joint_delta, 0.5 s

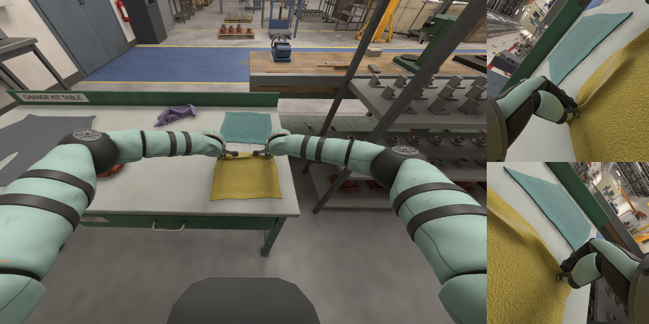R joints 78 37 -83 74 59 -63 91, 640 -107 221, 5 0 -100, 100 0 5, 1, tips 11 25 104, 18 37 104, 4 40 106. L joints 86 35 -96 74 62 -57 98, 635 92 222, 5 0 -100, -100 0 -5, 0, tips 12 -27 105, 18 -40 105, 3 -39 105. Torso joints 245. Base. Head 0 42. Camera 142 0 751, 65 0 -76, 0 -100 0

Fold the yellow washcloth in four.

R500555514631431431605499t507540479i496477485m501485491 L515553507625419428619501t506459477i495525484m502513492 B500500500 E499500
